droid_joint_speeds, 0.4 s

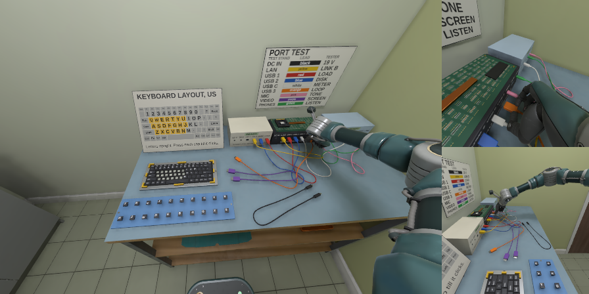R joints 92 57 -118 68 -125 55 -53, 661 -511 43, 42 7 -91, 8 -100 -4, 4, tips 18 33 107, 18 59 108, 7 45 63, -10 43 56, -22 42 51. Torso joints 667. Base. Head -4 45. Camera 135 -11 570, 70 -5 -71, -7 -100 0

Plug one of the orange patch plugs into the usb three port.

[-0.02, -0.04, 0.01, -0.08, 0.04, -0.03, -0.05, 1.00, 0.000, 0.000, 0.000, 0.000, 0.000, 0.000, 0.000, 0.000, 0.000, 0.000, 0.000, 0.000, 0.000, 0.000, 0.000, 0.000, 0.000, 0.000, 0.000, 0.00, 0.00]
